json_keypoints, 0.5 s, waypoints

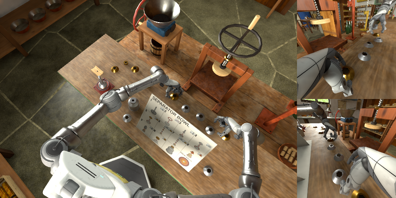R 631 -447 50, -27 42 -87, 86 51 -2, 38, tips 13 13 128, 16 88 129, 7 47 80, -11 43 71. L 737 -127 8, -40 -30 -87, -62 78 2, 35, tips 14 -16 125, 16 -86 126, 7 -47 80, -11 -43 72. Base. Camera 173 -191 1155, 37 18 -91, 43 -90 0
{"right": {"points": [663.6, -497.7, 154.5, 606.3, -462.3, 51.0, 656.2, -432.5, 49.9], "thumb": [13.0, 13.3, 127.9], "index": [16.1, 88.2, 129.1], "middle": [6.7, 47.1, 80.2], "ring": [-10.8, 43.5, 71.4]}, "left": {"points": [784.7, -90.6, 112.3, 719.4, -105.0, 9.0, 753.8, -148.1, 7.9], "thumb": [13.7, -15.5, 124.8], "index": [16.2, -86.4, 126.2], "middle": [6.8, -47.2, 80.4], "ring": [-10.9, -43.4, 71.6]}, "base": [0.0, 0.0, 0.000]}

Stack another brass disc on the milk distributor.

{"right": {"points": [664.4, -498.2, 153.5, 607.1, -462.7, 50.1, 657.0, -432.9, 48.9], "index": [16.1, 88.3, 129.2], "middle": [6.7, 47.1, 80.3], "ring": [-10.8, 43.5, 71.5]}, "left": {"points": [784.3, -91.4, 105.9, 724.7, -113.3, 2.5, 747.0, -141.2, 1.7], "thumb": [14.3, -25.5, 125.0], "index": [17.7, -73.7, 121.3], "middle": [6.8, -47.2, 78.4], "ring": [-10.9, -43.4, 69.6]}, "base": [-0.1, 0.0, 0.000]}
